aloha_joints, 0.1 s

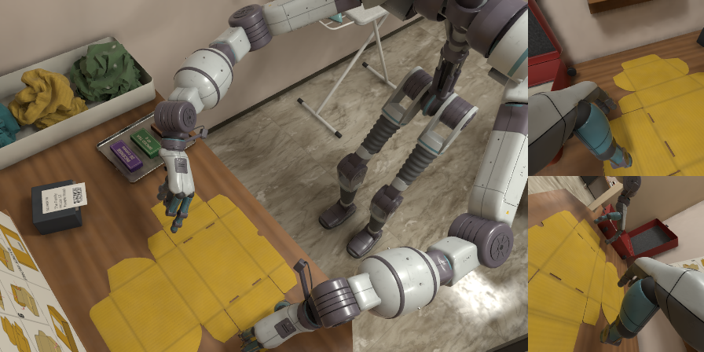R joints 74 37 -54 76 81 -43 -63, 907 -169 901, 50 3 -87, 25 95 17, 68, tips 22 -2 153, 22 118 155, 9 55 93. L joints 64 28 -32 72 48 -67 26, 880 207 841, -14 -34 -93, -99 0 14, 100, tips 21 2 154, 30 -118 155, 6 -118 154. Torso joints 495. Base. Camera 1148 366 1895, -43 -38 -82, -76 64 10
[1.113, 0.486, -0.564, 1.264, 0.840, -1.168, 0.446, 0.84, 0.021, 0.002, 0.154, 0.030, -0.118, 0.155, 0.006, -0.118, 0.154, 1.284, 0.649, -0.936, 1.334, 1.421, -0.751, -1.101, 0.57, 0.022, -0.002, 0.153, 0.022, 0.118, 0.155, 0.009, 0.055, 0.093, 0.495, 0.000, 0.000, 0.000]

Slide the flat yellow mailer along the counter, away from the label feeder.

[1.106, 0.489, -0.562, 1.269, 0.837, -1.156, 0.443, 0.84, 0.021, 0.003, 0.153, 0.030, -0.118, 0.155, 0.006, -0.119, 0.154, 1.276, 0.565, -0.909, 1.147, 1.553, -0.775, -1.429, 0.57, 0.022, -0.002, 0.153, 0.022, 0.118, 0.155, 0.009, 0.055, 0.093, 0.495, 0.000, 0.000, 0.000]
